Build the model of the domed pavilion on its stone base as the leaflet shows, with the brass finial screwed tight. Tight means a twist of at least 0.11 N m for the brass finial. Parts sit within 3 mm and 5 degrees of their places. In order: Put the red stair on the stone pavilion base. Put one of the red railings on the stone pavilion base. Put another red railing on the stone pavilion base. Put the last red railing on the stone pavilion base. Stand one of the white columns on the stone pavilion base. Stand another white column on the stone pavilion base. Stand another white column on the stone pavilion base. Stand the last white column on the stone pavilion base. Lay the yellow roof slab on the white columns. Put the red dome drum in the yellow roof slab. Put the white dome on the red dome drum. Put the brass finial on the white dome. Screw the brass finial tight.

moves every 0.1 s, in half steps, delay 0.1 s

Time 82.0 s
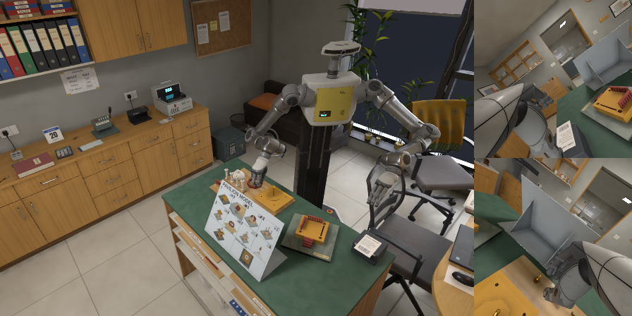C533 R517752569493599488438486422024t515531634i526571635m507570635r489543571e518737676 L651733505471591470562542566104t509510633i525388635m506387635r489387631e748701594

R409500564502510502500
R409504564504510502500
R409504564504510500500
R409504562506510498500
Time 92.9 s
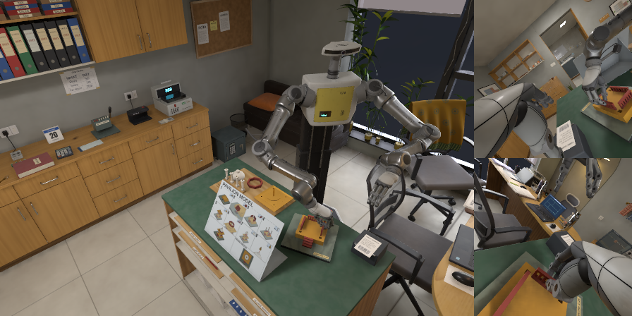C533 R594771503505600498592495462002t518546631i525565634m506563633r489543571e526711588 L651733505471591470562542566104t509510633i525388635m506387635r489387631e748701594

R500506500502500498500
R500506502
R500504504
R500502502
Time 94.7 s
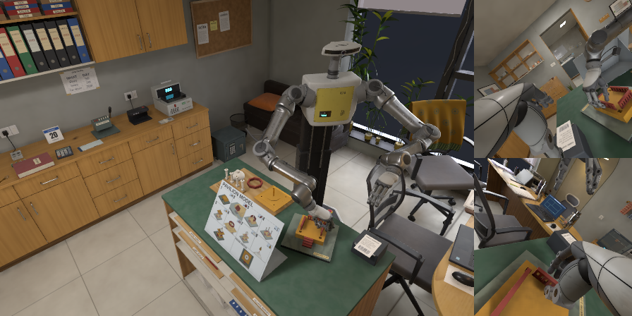C533 R594773502506600499592494462029t515530633i525576635m506575634r489543571e527711587 L651733505471591470562542566104t509510633i525388635m506387635r489387631e748701594

Ri501500500m500500501
Ri500498500
hold
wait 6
R502494504
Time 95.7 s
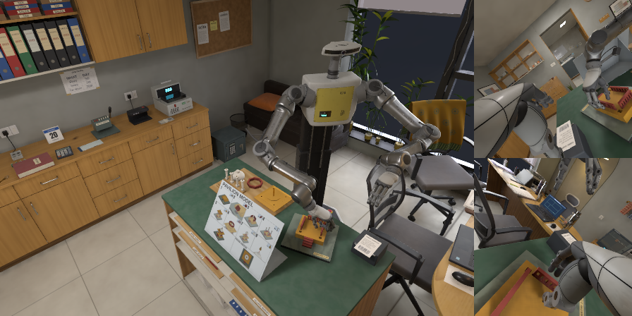C533 R594773503506600499592494462039t514523634i525578635m506578636r489543571e527711587 L651733505471591470562542566104t509510633i525388635m506387635r489387631e748701594

R502482504
R500468502
R496452502500502500500
R488442507500504500500
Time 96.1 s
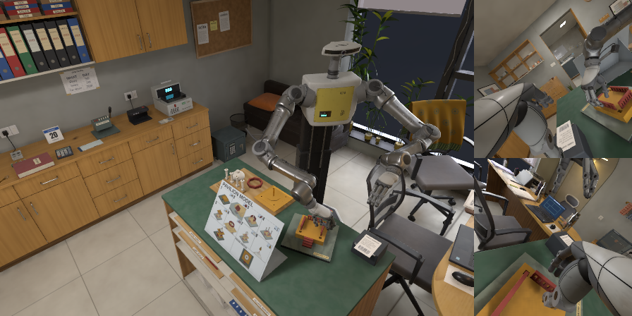C533 R594769503506600499592494462039t514523634i525578635m506578636r489543571e526710587 L651733505471591470562542566104t509510633i525388635m506387635r489387631e748701594

R476440511498510500500
R465446516496514500500
R451458520494520500500
R441468525492526500500
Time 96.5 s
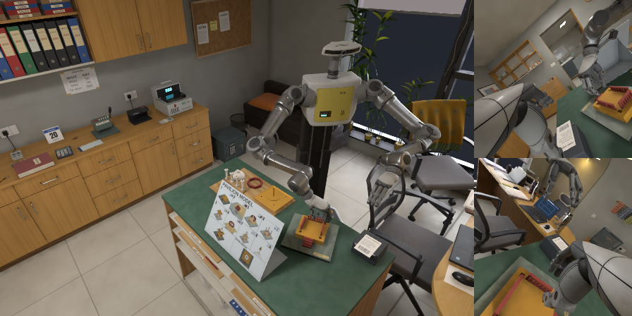C533 R588758504506600497589494455039t514523634i525578635m506578636r489543571e519706590 L651733505471591470562542566104t509510633i525388635m506387635r489387631e748701594

R431474529488530501500
R427480533484532501500
R428482537482534501500
R430484539482534501500
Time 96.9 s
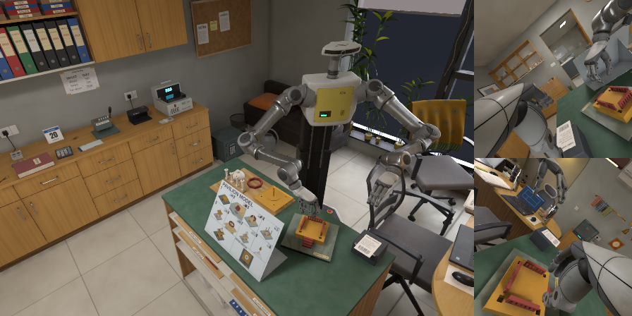C533 R574753510503599487577489437039t514523634i525578635m506578636r489543571e507706603 L651733505471591470562542566104t509510633i525388635m506387635r489387631e748701594

R432486541482534499500
R432490541480532499500
R432492543482534501500
R432492545486536501500
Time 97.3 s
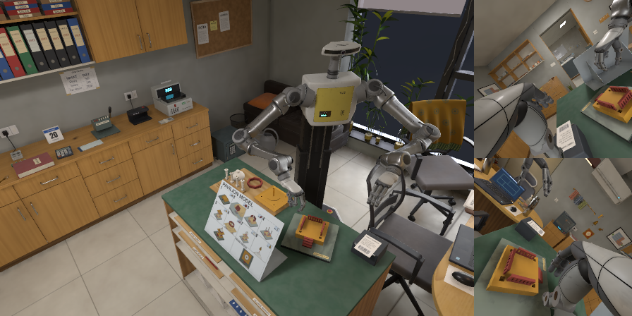C533 R559750517499596473561479423039t514523634i525578635m506578636r489543571e499711622 L651733505471591470562542566104t509510633i525388635m506387635r489387631e748701594

R432492549490536498500
R430492551494536496500
R432494553498538496500
R432494555500538496500
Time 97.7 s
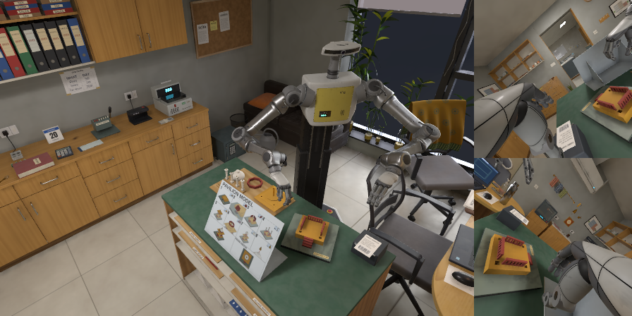C533 R545748527494595468539473412039t514523634i525578635m506578636r489543571e498718641 L651733505471591470562542566104t509510633i525388635m506387635r489387631e748701594

R433496557504538494500
R435496559506538494500
R439496561506538494500
R441498563508538494500
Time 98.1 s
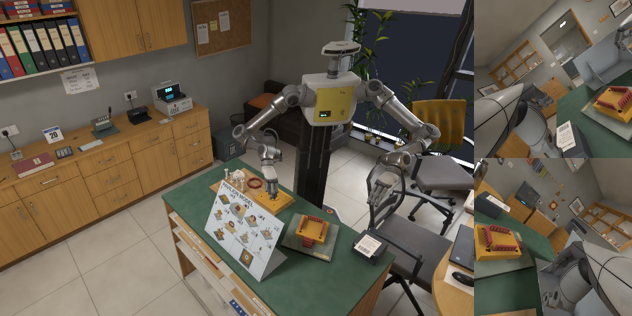C533 R531747538491596472513473405039t514523634i525578635m506578636r489543571e499721655 L651733505471591470562542566104t509510633i525388635m506387635r489387631e748701594

R443498565510538494500
R445498567510538492500
R449500566512538491500
R451500568512536491500
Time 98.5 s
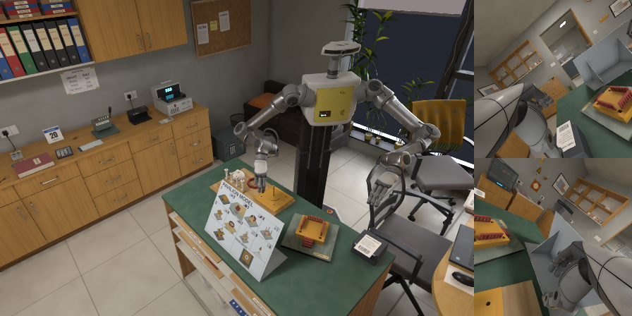C533 R520746552491597479486478403039t514523634i525578635m506578636r489543571e501723667 L651733505471591470562542566104t509510633i525388635m506387635r489387631e748701594

R453500568514536491500
R453502570514536491500
R457502574514536491500
R457504576514536491500
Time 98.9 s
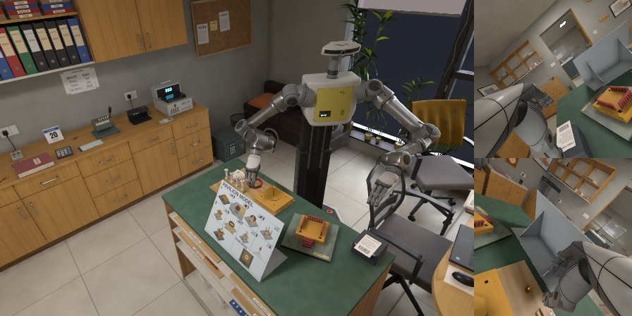C533 R510746566494599489461487409039t514523634i525578635m506578636r489543571e503723677 L651733505471591470562542566104t509510633i525388635m506387635r489387631e748701594

R460506578512536491500
R462510580510536494500
R466512580510536496500
R469514574508532496500
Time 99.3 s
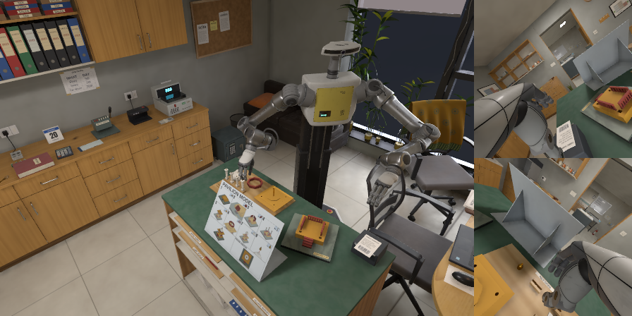C533 R502747581498600496439496421039t514523634i525578635m506578636r489543571e506723687 L651733505471591470562542566104t509510633i525388635m506387635r489387631e748701594

R475522563506526498500
R482530551504522500500
R490536537504516500500
R495542522502510500500
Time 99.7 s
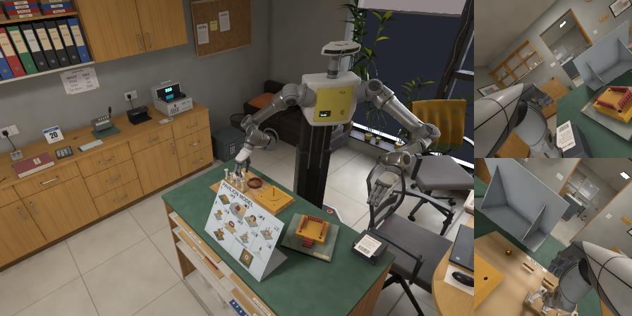C533 R498752593500600499426499433039t514523634i525578635m506578636r489543571e512725696 L651733505471591470562542566104t509510633i525388635m506387635r489387631e748701594

R499540512e517506511
R500530506e508504506
R500516504
hold
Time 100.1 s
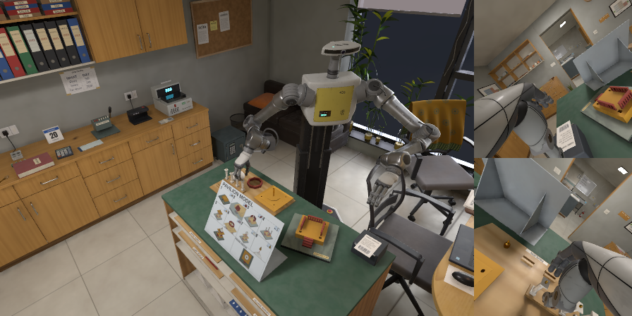C533 R497760595500600500424500435039t514523634i525578635m506578636r489543571e516726699 L651733505471591470562542566104t509510633i525388635m506387635r489387631e748701594

hold
hold
R502514502
R502528500
R502540500
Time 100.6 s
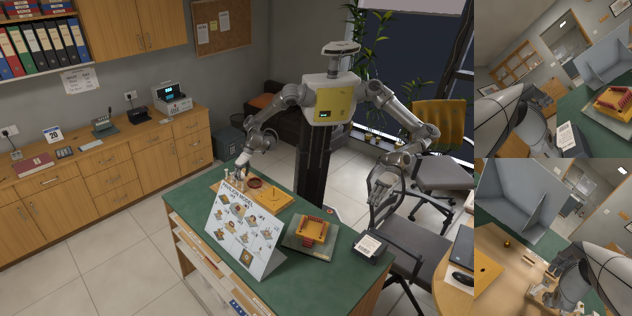C533 R497761595500600500424500435039t514523634i525578635m506578636r489543571e517727699 L651733505471591470562542566104t509510633i525388635m506387635r489387631e748701594

R502542502
R502538504
R502528504
R500514502
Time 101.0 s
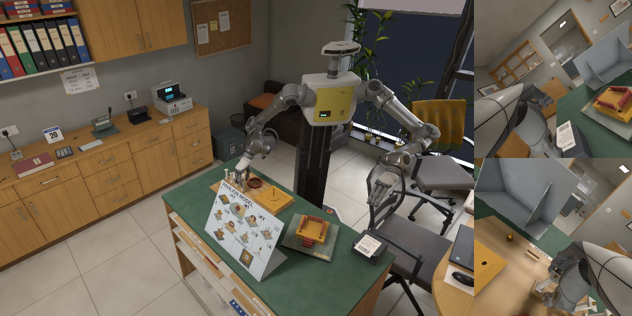C533 R497769595500600500424500435039t514523634i525578635m506578636r489543571e521730700 L651733505471591470562542566104t509510633i525388635m506387635r489387631e748701594

hold
hold
hold
Rt501505501i501497501m501497501
Rt502511499i501494499m500494498
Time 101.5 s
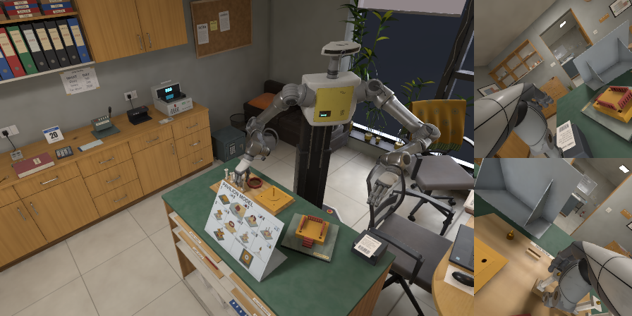C533 R497771595500600500424500435039t514523634i525578635m506578636r489543571e522730700 L651733505471591470562542566104t509510633i525388635m506387635r489387631e748701594

Rt502512498i501494499m500494498
Rt502512498i500494499m499494498
Rt502511498i500494499m500494498
Rt502509498i500494498m500494498
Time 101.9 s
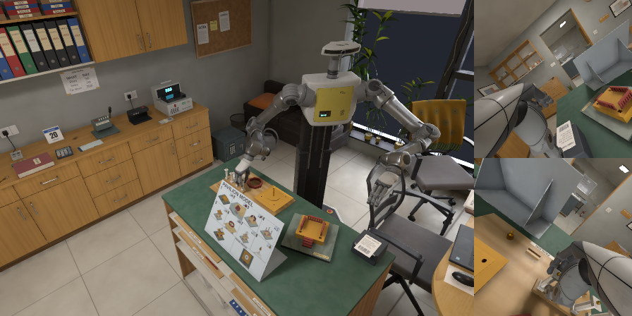C533 R497771595500600500424500435018t516537633i526571634m506571634r489543571e522730700 L651733505471591470562542566104t509510633i525388635m506387635r489387631e748701594

Rt502510498i499494499m500494498
Rt502509498i499494498m500495498
Rt502509497i499494498m499495497
Rt502511496m499495497
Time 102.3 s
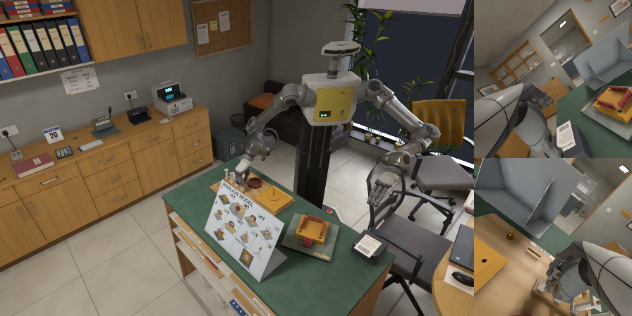C533 R497771595500600500424500435005t518545632i526566633m506566632r489543571e522730700 L651733505471591470562542566104t509510633i525388635m506387635r489387631e748701594

R502498502
Rm500496499
R502496502
R502486502m500497499
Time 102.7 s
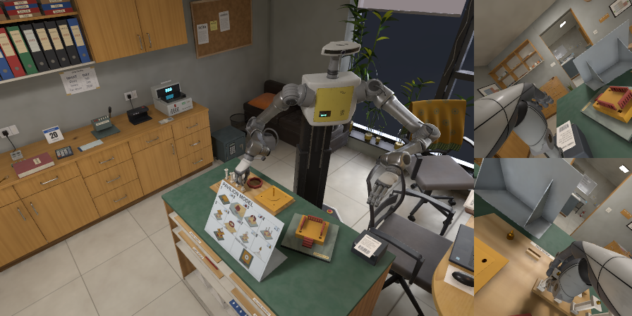C533 R497771595500600500424500435003t518546631i526566633m505565631r489543571e522730700 L651733505471591470562542566104t509510633i525388635m506387635r489387631e748701594

R500474502
R500464502
R502458500
R510448494e473488483
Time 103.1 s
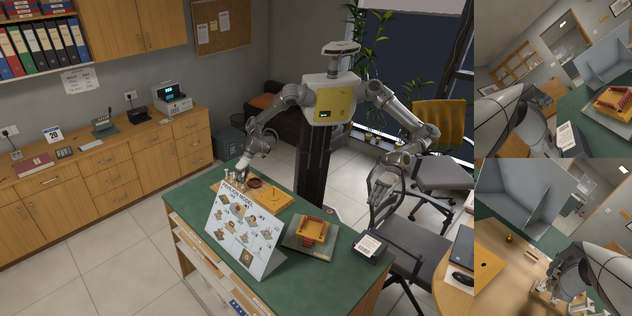C533 R497766595500600500424500435003t518546631i526566633m505565631r489543571e520729700 L651733505471591470562542566104t509510633i525388635m506387635r489387631e748701594

R517440483500498500500
R525440471498494502500
R534450460498492502500
R546460446496492504500
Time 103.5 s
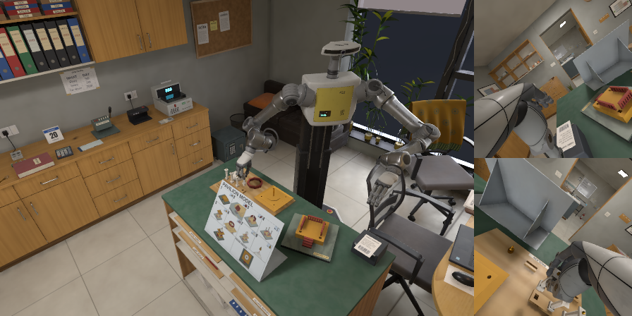C533 R501755590499600499426498433003t518546631i526566633m505565631r489543571e515728695 L651733505471591470562542566104t509510633i525388635m506387635r489387631e748701594

R557468435494490504500
R563476427490488504500
R566478423488486507500e500524416
R568482421486486507500e506522416
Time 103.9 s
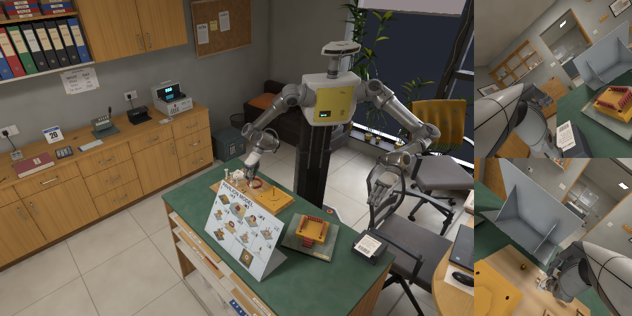C533 R512749576496600494431492428003t518546631i526566633m505565631r489543571e513732680 L651733505471591470562542566104t509510633i525388635m506387635r489387631e748701594

R570482419486486505500e512522413
R570484419486486503500e518524415
R570486419486486503500e522522415
R570488419486486503500e524520417
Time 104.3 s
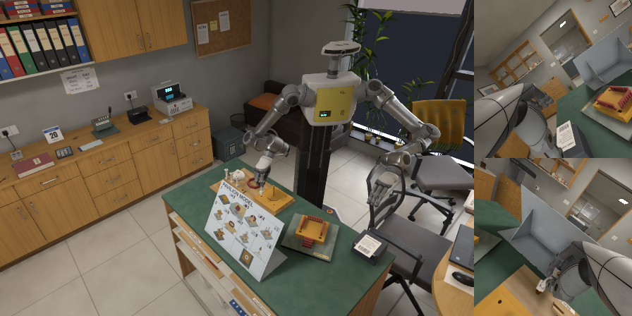C533 R525746558492598484438483423003t518546631i526566633m505565631r489543571e515737663 L651733505471591470562542566104t509510633i525388635m506387635r489387631e748701594

R570490419488486503500e526516419
R570490417490486500500e530512415
R570492417494486498500e532506410
R568492415500486498500e531500402
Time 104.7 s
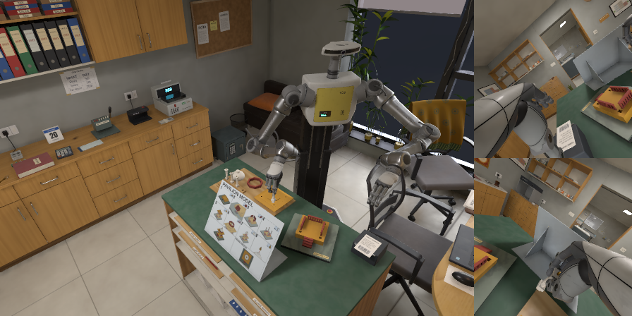C533 R540744540493597477446477419003t518546631i526566633m505565631r489543571e520740646 L651733505471591470562542566104t509510633i525388635m506387635r489387631e748701594

R568494415506486498500e535494394
R568496413512486497500e539486388
R568496413518488497500e545478384
R562498419520488497500e545472392
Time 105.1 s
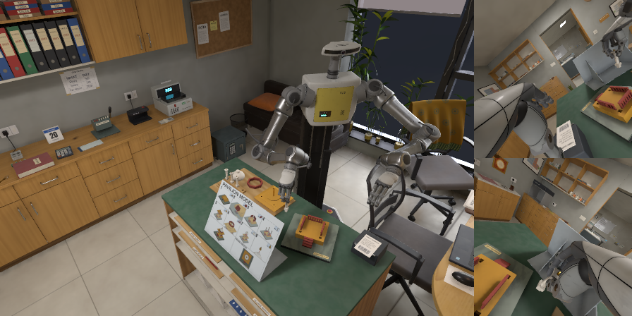C533 R553744522496598482454482413003t518546631i526566633m505565631r489543571e527739625 L651733505471591470562542566104t509510633i525388635m506387635r489387631e748701594

R559504427520488497500e546472406
R547510442514490497500e539478428
R538518456510494498500e532484450
R525530471506496498500
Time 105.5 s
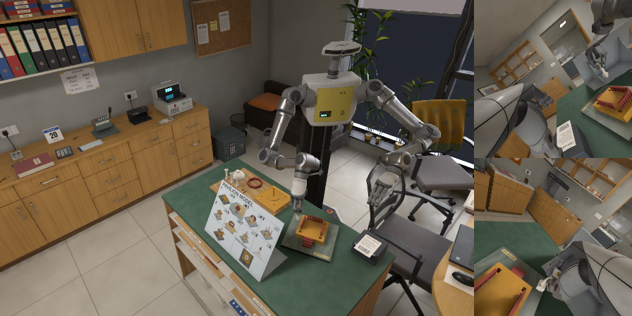C533 R565746508498600495460495408003t518546631i526566633m505565631r489543571e536734606 L651733505471591470562542566104t509510633i525388635m506387635r489387631e748701594

R513538483502496500500
R506540494
R502532500
R500516502
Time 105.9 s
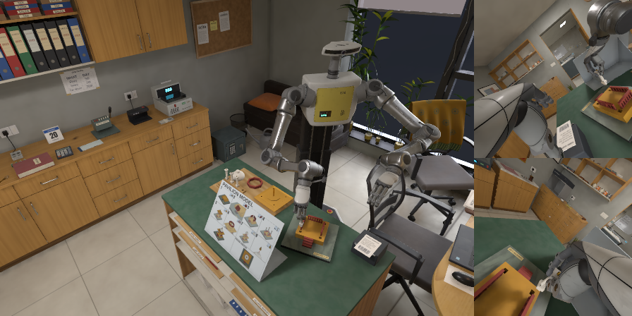C533 R568754504498600498462497407003t518546631i526566633m505565631r489543571e539733603 L651733505471591470562542566104t509510633i525388635m506387635r489387631e748701594

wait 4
R498498502
hold
hold
hold
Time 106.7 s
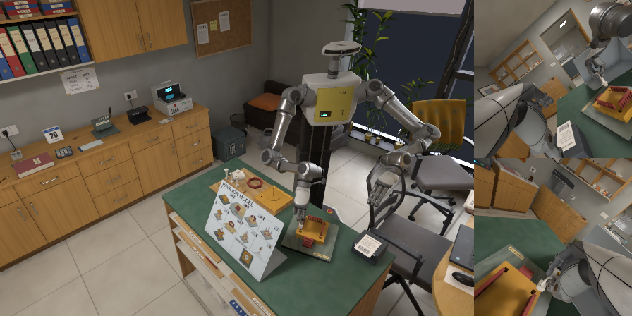C533 R567755504498600497462497407003t518546631i526566633m505565631r489543571e539734604 L651733505471591470562542566104t509510633i525388635m506387635r489387631e748701594

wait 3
R500502504502502498500
R500508504504504498500
R500518504502504500500
R500526502
R500528504
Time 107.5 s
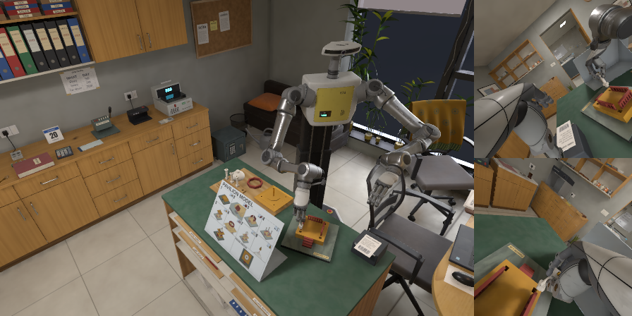C533 R567757504499600499461498408003t518546631i526566633m505565631r489543571e540735604 L651733505471591470562542566104t509510633i525388635m506387635r489387631e748701594

R500522504
R500512504
hold
hold
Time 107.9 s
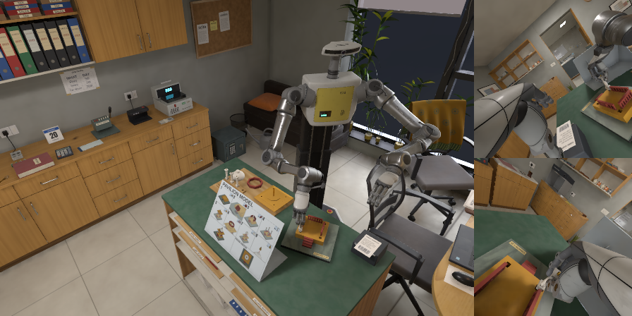C533 R567762504499600499460498408003t518546631i526566633m505565631r489543571e540736606 L651733505471591470562542566104t509510633i525388635m506387635r489387631e748701594

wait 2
R502500500
hold
R502502500
R500502502
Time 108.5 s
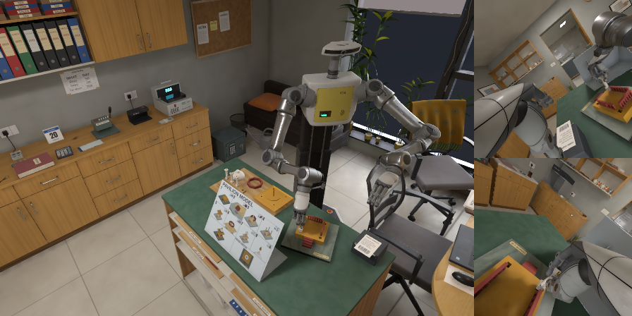C533 R567762504499600498460498408003t518546631i526566633m505565631r489543571e541736606 L651733505471591470562542566104t509510633i525388635m506387635r489387631e748701594

R500504504
R498504504
R500504502
R500504502
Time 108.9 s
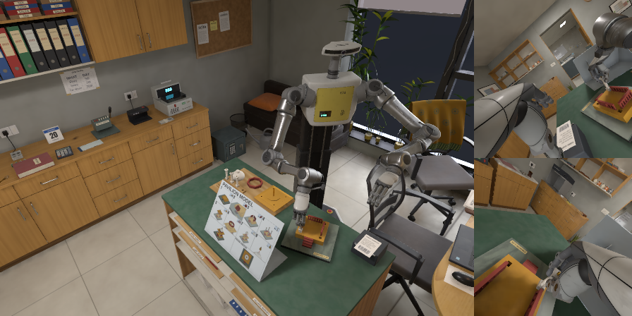C533 R567764504499600498460498408003t518546631i526566633m505565631r489543571e541736606 L651733505471591470562542566104t509510633i525388635m506387635r489387631e748701594

R500506502
R500508502
R500506502
R500504502
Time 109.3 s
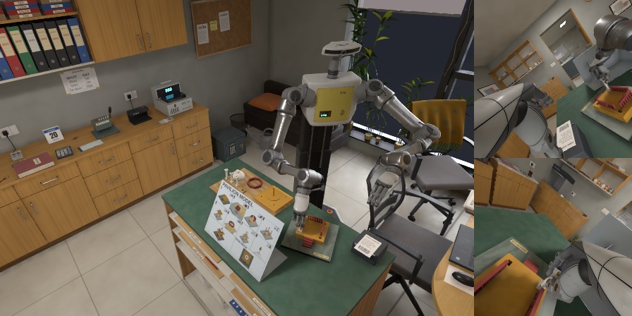C533 R567765504499600498460498408003t518546631i526566633m505565631r489543571e541737606 L651733505471591470562542566104t509510633i525388635m506387635r489387631e748701594

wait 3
Rt501505498i499497499m500498499
Rt500499500i500499500m500499500
Ri500501500m500501500
hold
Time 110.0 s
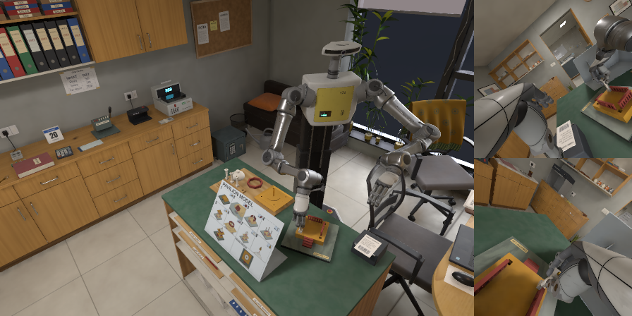C533 R567766504499600498460498408004t518545632i526567633m505565631r489543571e541737607 L651733505471591470562542566104t509510633i525388635m506387635r489387631e748701594

Rt500499500i500501500m500502500
R500498504i500501500
Rt499494500i500506500m500506500
Rt497484501i500512501m501512502
